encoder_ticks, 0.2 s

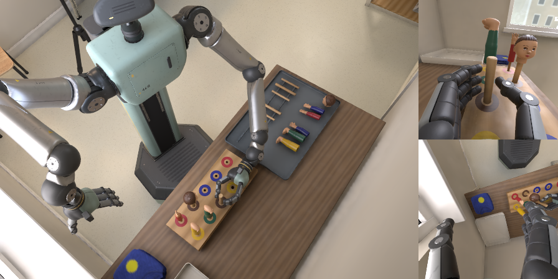R joints -5 141 11 103 -77 50 27, 431 -441 462, 0 0 -100, 0 100 0, 126, tips 0 -75 145, 23 74 147, 0 74 147, -23 74 147. L joints 33 29 -63 77 -19 34 124, 557 -63 96, 22 -98 -2, -98 -22 1, 24, tips 0 22 145, 23 -20 147, 0 -20 147, -23 -19 146. Torso joints 770. Base. Camera 882 -292 1454, -37 24 -90, 64 76 -6
1989,3655,2170,3222,1177,2613,2356,126,0,-75,145,23,74,147,0,74,147,-23,74,147,2425,2384,1336,2923,1834,2431,3457,24,0,22,145,23,-20,147,0,-20,147,-23,-19,146,770,0,0,2048

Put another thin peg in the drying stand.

1989,3654,2170,3222,1177,2613,2356,126,0,-75,145,23,74,147,0,74,147,-23,74,147,2424,2385,1337,2925,1834,2431,3457,26,0,23,145,23,-22,147,0,-22,147,-23,-21,146,770,0,0,2048
